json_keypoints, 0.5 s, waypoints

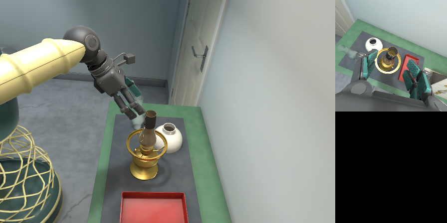R 712 -242 347, 58 10 -81, 15 -99 -1, 76. Camera 722 -821 809, 13 76 -64, 99 -5 14
{"arm": {"points": [642.1, -254.3, 444.3, 704.6, -195.2, 348.0, 719.3, -289.6, 347.0]}}

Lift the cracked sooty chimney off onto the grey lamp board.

{"arm": {"points": [673.6, -249.0, 401.2, 736.4, -196.6, 304.1, 749.2, -279.0, 303.7]}}
